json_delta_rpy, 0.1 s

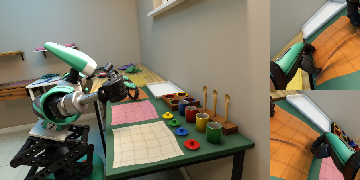R 530 17 794, 5 0 -100, 100 -4 5, 4, tips 15 40 123, 21 58 125, 4 59 125, -12 54 122, -28 56 109. L 514 215 797, 6 0 -100, -100 5 -6, 73, tips 15 -4 125, 21 -92 126, 4 -92 125, -12 -92 122, -28 -93 108. Base. Camera 376 -1005 1189, 16 94 -31, 97 -20 -11

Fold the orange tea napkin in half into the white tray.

{"right": {"grip": 0.07}, "left": {"position": {"x": -1.6, "y": 0.2, "z": -0.1}, "rotation": {"roll": 0.0, "pitch": 0.2, "yaw": 0.0}, "grip": 0.72, "thumb": {"thumb_x": -0.6, "thumb_y": -2.4, "thumb_z": 0.1}, "index": {"index_x": 0.0, "index_y": 3.3, "index_z": 0.0}, "middle": {"middle_x": 0.0, "middle_y": 3.7, "middle_z": 0.0}, "ring": {"ring_x": 0.0, "ring_y": 3.4, "ring_z": 0.0}, "little": {"little_x": 0.1, "little_y": 3.3, "little_z": 0.6}}}
